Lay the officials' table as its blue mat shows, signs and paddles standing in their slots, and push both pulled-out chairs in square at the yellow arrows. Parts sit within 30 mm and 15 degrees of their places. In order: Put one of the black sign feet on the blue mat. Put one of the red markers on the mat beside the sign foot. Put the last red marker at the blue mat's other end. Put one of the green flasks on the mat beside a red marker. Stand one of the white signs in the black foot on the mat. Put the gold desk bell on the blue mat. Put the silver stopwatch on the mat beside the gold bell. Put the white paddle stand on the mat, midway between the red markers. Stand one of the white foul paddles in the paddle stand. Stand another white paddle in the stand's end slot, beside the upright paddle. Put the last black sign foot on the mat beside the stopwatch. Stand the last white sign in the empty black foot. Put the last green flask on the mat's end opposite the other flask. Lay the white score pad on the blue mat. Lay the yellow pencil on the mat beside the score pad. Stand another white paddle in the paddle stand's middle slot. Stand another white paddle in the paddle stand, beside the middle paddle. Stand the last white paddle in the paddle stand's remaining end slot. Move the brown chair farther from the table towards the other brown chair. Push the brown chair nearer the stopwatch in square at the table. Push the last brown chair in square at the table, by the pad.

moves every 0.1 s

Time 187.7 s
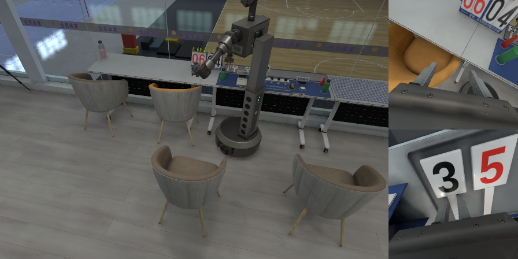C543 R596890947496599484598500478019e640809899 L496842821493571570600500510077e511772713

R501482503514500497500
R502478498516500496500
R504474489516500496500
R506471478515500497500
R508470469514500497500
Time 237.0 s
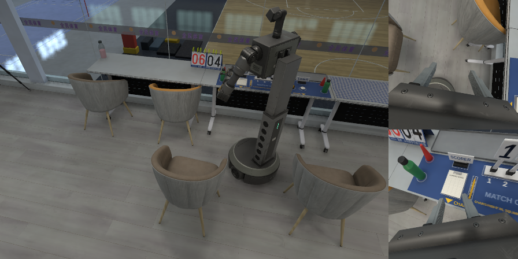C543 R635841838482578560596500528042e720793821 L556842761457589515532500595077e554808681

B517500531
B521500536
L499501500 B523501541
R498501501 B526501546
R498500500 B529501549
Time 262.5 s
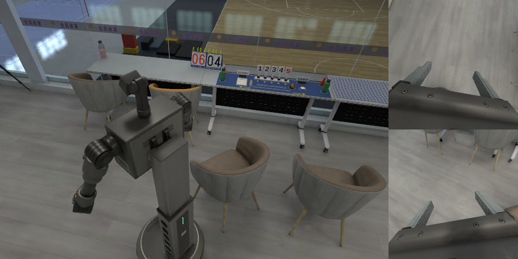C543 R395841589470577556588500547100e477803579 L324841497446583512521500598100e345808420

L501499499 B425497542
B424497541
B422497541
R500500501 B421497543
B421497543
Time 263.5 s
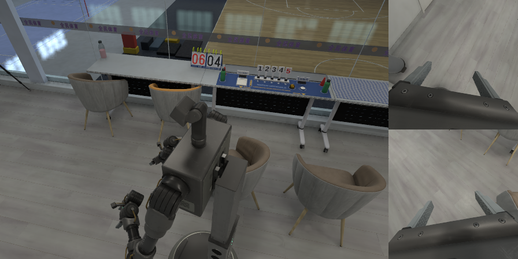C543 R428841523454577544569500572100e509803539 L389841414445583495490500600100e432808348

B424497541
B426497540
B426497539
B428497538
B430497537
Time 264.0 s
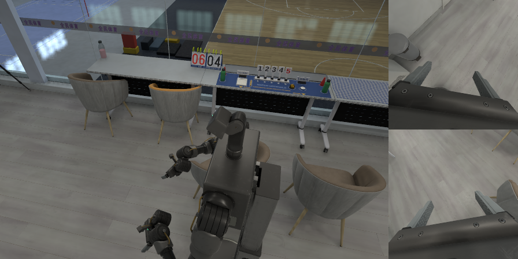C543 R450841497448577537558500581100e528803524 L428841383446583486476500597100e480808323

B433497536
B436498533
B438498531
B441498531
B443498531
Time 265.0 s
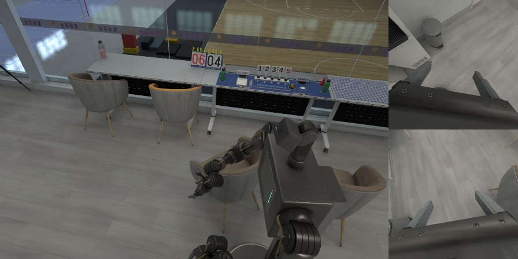C543 R491841464441577524539500592100e562803507 L494841347450583475455500589100e560808301

B465499518
R499500501 B468499515
R500500501 B472499512
L499500501 B476500510
B480500508
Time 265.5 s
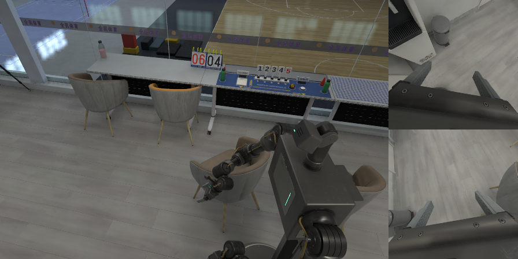C543 R503841457440577521534500594100e571803504 L512841341452583472450500587100e582808298

B484500507
B488500507
B492500505
hold
B496500499
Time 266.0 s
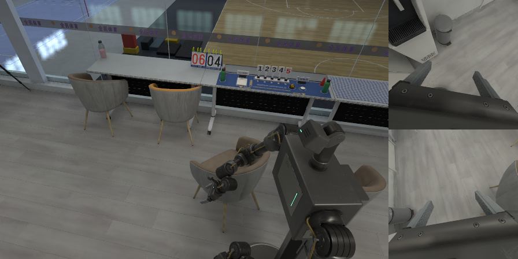C543 R507841456440577520532500595100e576803503 L517841340452583472449500586100e590808297

B491500494
R500500500 B483500486
B476500477
R504498501 L504498501500500500500 B468501469
B461501462
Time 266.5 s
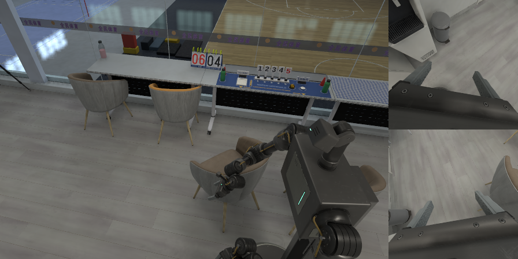C543 R522841463441577524539500592100e591803506 L525841347451583475455500589100e594808300

B455502458
B449502453
B443503448
B438504444
R503499500 L502499500 B434504440
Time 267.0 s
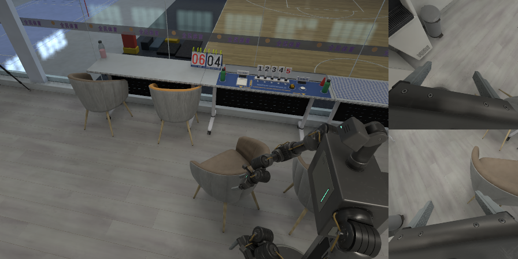C543 R564841479447577534554500584100e637803509 L546841364447583484471500596100e606808305

B430504440
B427505438
B426505435
B426505436
B426505437
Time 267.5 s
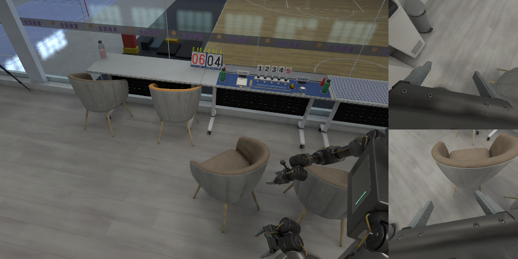C543 R617841488455577545570500571100e700803500 L575841379445583495492500600100e622808309

B426505438
B427505439
B429505441
R500499499 B433504444
B436504447
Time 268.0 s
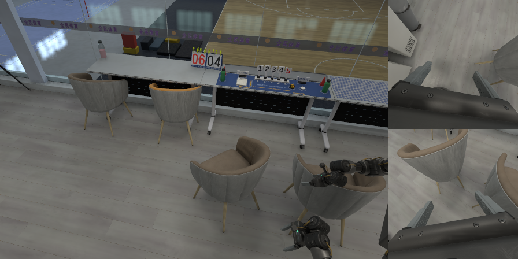C543 R680841483467577554586500552100e758803478 L613841388445583509516500599100e640808309

B440504450
B445503454
B451503461
R498500500 B457502465
B464502471
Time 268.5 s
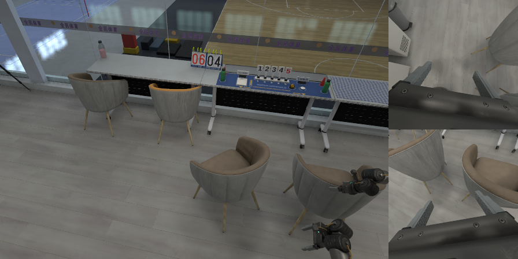C543 R717841473475577559592500538100e797803453 L636841388447583517531500595100e652808306

L498501500 B471502477
B478501483
R498501501 L498501500 B485501490
hold
B501501494
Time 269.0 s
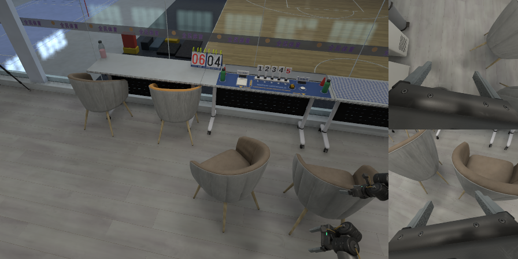C543 R730840466478577560594500533100e809803442 L645841386448583520536500593100e657808304

B508501486
L499501502 B514501473
B521500461
R502501502 L501500503 B526500450
B531499441
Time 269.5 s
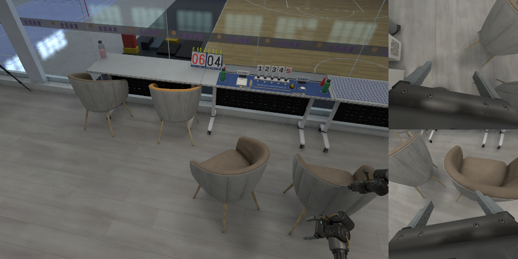C543 R737841477485577562597500524100e813803444 L645841406451583525545500589100e649808319

B536498432
B541497425
B544497420
R501501501 L501500502 B547496416
R501500500500501500500 B549495412
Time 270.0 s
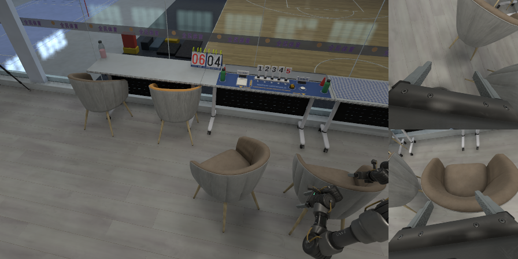C543 R762841496502577564600500497100e826803445 L654841452459583537567500574100e637808364

B551495411
B550495414
B550495415
B550495416
B547495422
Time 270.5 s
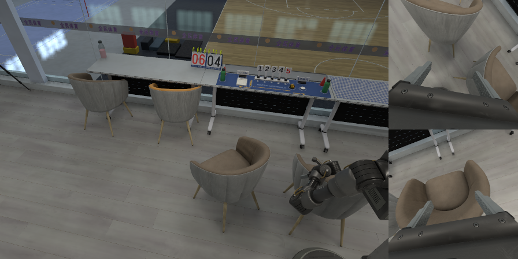C543 R797841510521577560594500466100e842803441 L681841501472583547586500551100e637808423

B544496428
B540496435
B536497443
L499499498 B531497451
R499499499 B526498461
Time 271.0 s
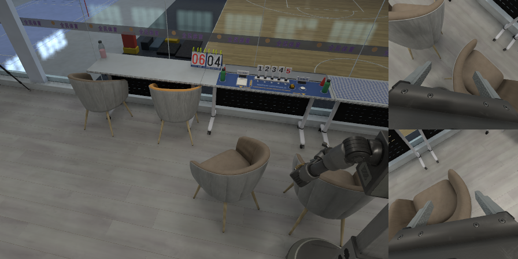C543 R824841514534577553584500446100e853803436 L709841530483583552595500530100e650808466

B520498470
R499499499500499500500 B514498480
R499499499 L498500498 B506498490
R498499499
hold
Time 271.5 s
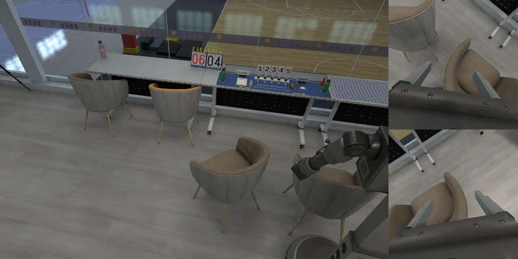C543 R829841514536577552582500443100e856803435 L715841536486583553597500526100e654808478

L499499499
hold
hold
R501500501
hold
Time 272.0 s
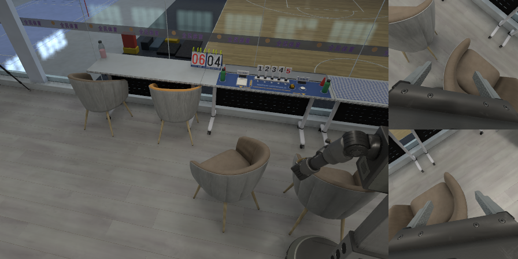C543 R830841514536577552582500443100e856803435 L715841536486583553597500525100e655808478

hold
hold
hold
R500501500500500501510 L501501500500500500510 B500500500
R497507496499502503500 L502508496498498498500
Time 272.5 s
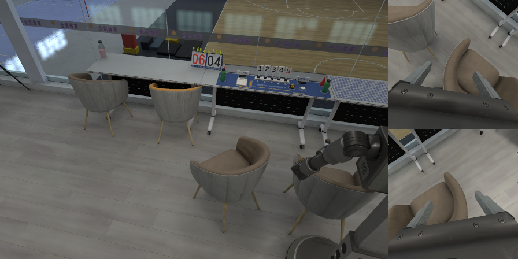C543 R830841514536578552582501443107e856803434 L715841536486583553597500525101e655808478

R494515492497505506500 L504516491496496495500
R490524487495508510500 L506525486493493493500
R487530484494511513500 L507531484491492491500
R485533482493512515500 L509535482490491490500
R486534482493512515500 L510536481490491489500
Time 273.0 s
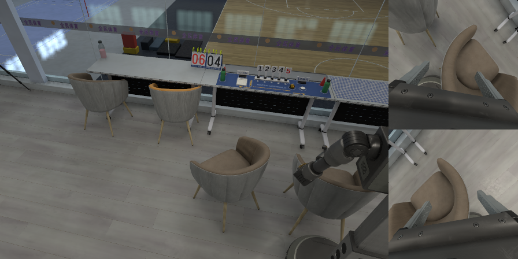C543 R824854507527588539571510430110e849808428 L719855529492591540592492538110e657811470

R485534482493512515500 L510537480490491489500
R485534483494512515500e488506489 L510537480490491489500
R485534482494511515500 L510538483491491490500
R486534483494511514500 L509539486491492491500
R487540487494510513500 L508541491493494493500
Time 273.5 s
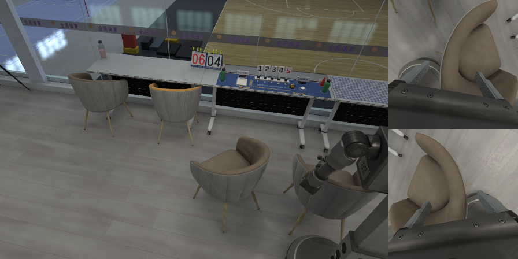C543 R817871499510596525552517416110e842811421 L724874521503597524583484553110e663815458

R489545493495508511500 L507542495495495494500
R495545500497505506500 L505539502e499498515
R499541506 L503534505e500498518
R502533508 L502527506e501498516
R503525506501499500460 L501521505500500500460e503499511
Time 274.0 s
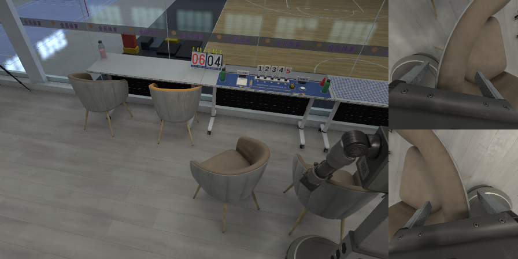C543 R815891500505598521545517412110e845810426 L726891522506598521581483556110e665815463

R501514503501499500460 L501512503500500500460
R501507501500500500460 L500506500500500500460
R500502501500500500460 L500502499500500499460
R500500500500500500460 L500501500500500500460
R500500500500500500461 L500500500500500500460
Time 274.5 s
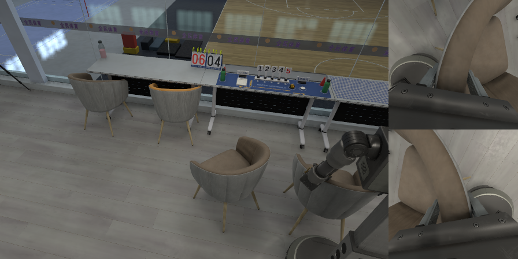C543 R815894500504598521546517413063e845810427 L725894522506598521581483556063e666815465

R500499501 L501498502500500500467
R501496505 L502495506499501500500
R502492511499500501500 L504491512498500500500
R504487517498500501500 L505487518498500500500
R505484520498500501500 L506484521498500501500
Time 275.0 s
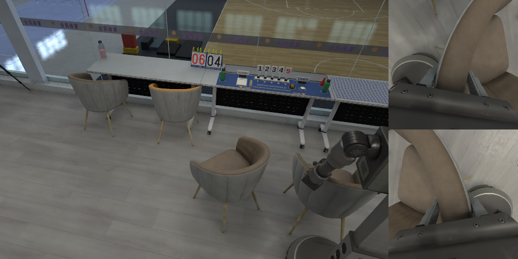C543 R816892504503598519545515412063e844810430 L726892526506598518581485557063e669815465

R505484518498500500500 L506484519499500501500
R504485515499500500500 L505485515499500501500
R502488509 L503488509
R501485504 L502490505
Re503498502
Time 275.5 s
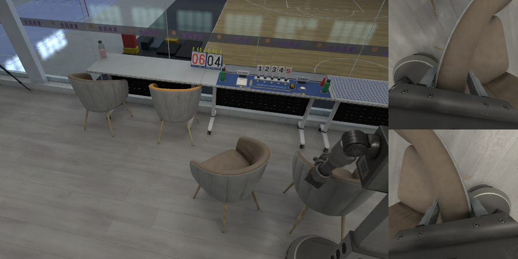C543 R817889509503599516545513412063e841810435 L728889531504599516581487557063e674815468

hold
hold
hold
B502500501
B509500506
